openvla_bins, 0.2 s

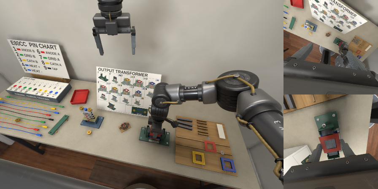R 78 201 698, 0 67 74, -20 73 -66, 58. L -92 -165 473, 0 67 74, 100 -3 2, 110. Base. Camera 741, 0 -67 -74

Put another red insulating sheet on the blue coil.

128 129 129 128 128 128 122 128 128 128 128 128 128 255 128 128 128
